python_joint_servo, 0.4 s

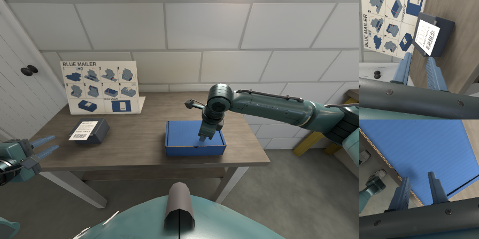R joints 79 36 -84 112 71 -87 4, 448 -98 952, 21 5 -98, 93 -33 18, 33. L joints 40 114 -83 132 -46 -28 48, 381 449 986, 91 2 -40, -40 -4 -91, 28. Torso joints 416. Base. Head 0 43. Camera 112 0 1349, 73 0 -68, 0 -100 0
right.servo_j([1.377, 0.623, -1.461, 1.950, 1.231, -1.517, 0.073])
right.gripper.move(0.033)
left.servo_j([0.695, 1.986, -1.450, 2.303, -0.805, -0.491, 0.836])
left.gripper.move(0.028)
torso.move(0.416)
base.move(0.000, 0.000, 0.000)
head.move(-0.001, 0.750)

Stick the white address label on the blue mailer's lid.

right.servo_j([1.358, 0.627, -1.359, 1.776, 1.338, -1.486, 0.417])
right.gripper.move(0.000)
left.servo_j([0.695, 1.984, -1.450, 2.303, -0.805, -0.492, 0.836])
head.move(0.000, 0.750)
